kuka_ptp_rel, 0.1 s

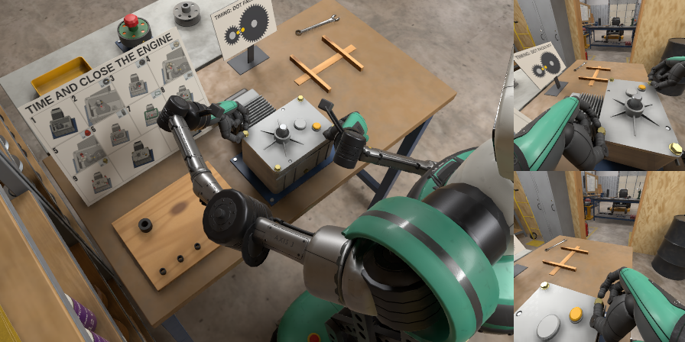R joints 4 6 -46 111 -45 -111 131, 393 -98 1006, 57 0 -82, 0 -100 1, 2, tips 18 34 106, 19 58 108, 7 44 67, -9 41 60, -22 40 54. L joints 58 21 -58 42 106 -78 -43, 519 88 1007, -49 -29 -82, -49 87 -1, 3, tips 17 -34 106, 18 -58 108, 6 -45 63, -10 -42 56, -22 -42 51. Torso joints 440. Base. Camera 5 471 1926, 39 -32 -87, -63 -78 0

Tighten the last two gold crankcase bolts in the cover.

R: PTP_REL {A1 0.04, A2 -0.02, A3 0.04, A4 -0.07, A5 0.04, A6 0.04, A7 -0.01}
R: GRIP(6.0)
R: SET_thumb({thumb_x -0.4, thumb_y -1.7, thumb_z 0.4})
R: SET_index({index_x -0.9, index_y 1.2, index_z 0.1})
L: PTP_REL {A1 0.06, A2 -0.16, A3 0.05, A4 -0.31, A5 -0.05, A6 -0.07, A7 -0.12}
L: GRIP(6.4)
L: SET_thumb({thumb_x -0.2, thumb_y 1.4, thumb_z 0.8})
L: SET_index({index_x 0.0, index_y -1.9, index_z -0.1})
